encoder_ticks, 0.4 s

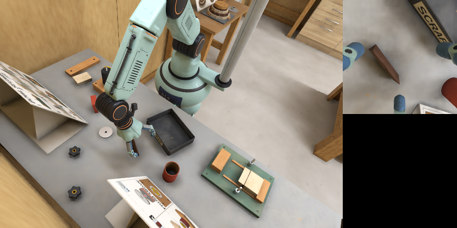R joints 0 32 102 15 55 -93, 420 57 908, -27 21 -94, 15 97 17, 101, tips 0 -58 147, 51 29 147, -51 29 147. Torso joints 280. Base. Camera 757 289 1609, -59 -22 -77, -51 85 16
2043,2409,3210,2216,2678,993,101,0,-58,147,51,29,147,-51,29,147,280,0,0,2048

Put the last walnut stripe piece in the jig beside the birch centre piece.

2035,2434,3230,2230,2632,983,101,0,-58,147,50,30,147,-51,29,147,280,0,0,2048
